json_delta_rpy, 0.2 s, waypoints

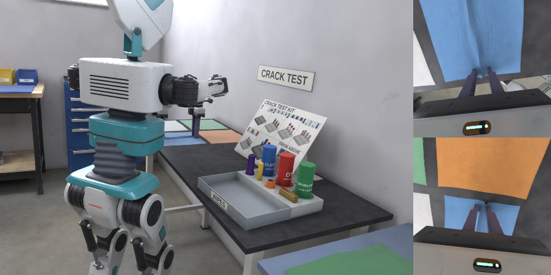R 584 -56 14, 1 0 -100, -69 -73 0, 25. L 434 84 14, 0 0 -100, -69 -73 0, 32. Base. Camera -945 -726 489, 89 35 -28, 38 -92 8

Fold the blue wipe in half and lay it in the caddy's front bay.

{"right": {"position": {"x": -0.3, "y": -0.7, "z": -4.1}, "rotation": {"roll": 0.0, "pitch": 0.3, "yaw": 0.0}}, "left": {"position": {"x": 0.3, "y": 1.0, "z": -3.0}, "rotation": {"roll": 0.0, "pitch": 0.1, "yaw": 0.0}, "grip": 0.19}, "base": {"forward": -0.2, "left": 0.0, "turn_left": 0.0}}
